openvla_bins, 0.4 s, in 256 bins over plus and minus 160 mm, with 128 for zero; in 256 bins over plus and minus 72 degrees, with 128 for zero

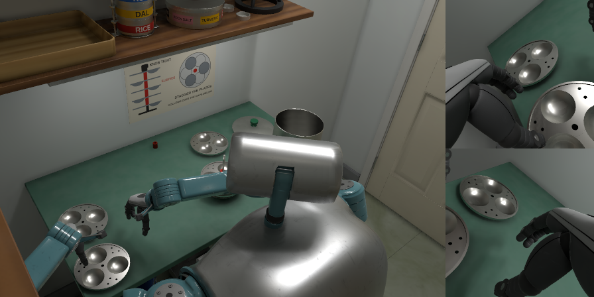R -265 232 1241, -18 83 53, -64 -51 57, 70, tips 15 4 124, 21 89 125, 4 89 125. L -411 295 1149, 7 73 68, 56 54 -63, 70, tips 15 -4 124, 21 -89 126, 4 -89 126. Base. Camera 1042, 6 -78 -62

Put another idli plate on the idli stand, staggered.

128 128 128 128 128 128 185 128 128 128 128 128 128 128 128 128 128 128 128 128 128 128 185 128 128 128 128 128 128 128 128 128 98 169 128
